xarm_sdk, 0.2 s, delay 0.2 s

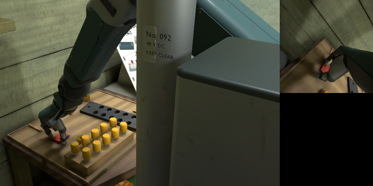R 142 643 25, 12 1 -99, -2 100 0, 24, tips 15 20 124, 15 74 125, 6 43 74. Base. Camera -282 45 515, 74 51 -44, 58 -82 1
arm.set_servo_cartesian([142.2, 643.2, 25.1, 179.9, 7.1, -178.7])
arm.set_gripper_position(216)
arm.move_thumb(15.1, 19.5, 124.4)
arm.move_index(15.1, 74.2, 125.5)
arm.move_middle(6.5, 43.5, 74.4)
base.move(0.0, 0.0, 0.0)

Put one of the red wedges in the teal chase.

arm.set_servo_cartesian([142.4, 642.9, 23.8, 180.0, 7.1, -178.7])
arm.set_gripper_position(139)
arm.move_thumb(15.1, 25.6, 124.4)
arm.move_index(15.1, 69.3, 125.5)
arm.move_middle(6.4, 43.2, 73.9)
base.move(-0.2, 0.0, 0.0)
